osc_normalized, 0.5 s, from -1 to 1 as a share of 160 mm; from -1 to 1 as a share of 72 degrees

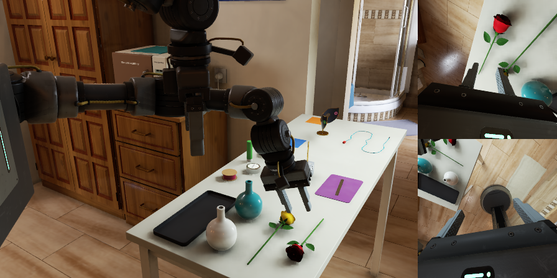R 455 50 386, 0 0 -100, 0 -100 0, 110. L 722 252 101, 37 1 -93, -81 49 -32, 40. Camera 414 -565 613, 10 93 -36, 99 -12 -3

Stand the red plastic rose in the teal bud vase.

[0.000, 0.000, 0.000, 0.000, 0.000, 0.000, -1.00, 0.118, -0.073, -0.146, 0.054, 0.023, -0.086, 0.28]
